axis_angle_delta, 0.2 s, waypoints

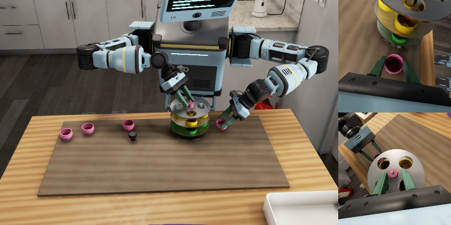R 435 15 158, 28 60 -75, 90 -43 0, 37. L 417 166 54, 11 -66 -74, -99 -17 1, 49. Base. Camera 1614 87 920, -82 -10 -57, -12 99 -1

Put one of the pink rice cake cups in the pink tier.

right position: 0.1 -4.1 0.6; rotation: 0.01 0.04 -1.00 0.3
left position: -0.3 1.3 3.3; rotation: 0.49 0.25 -0.84 0.1; gripper: 4.5
base: 0.0 0.0 0.0
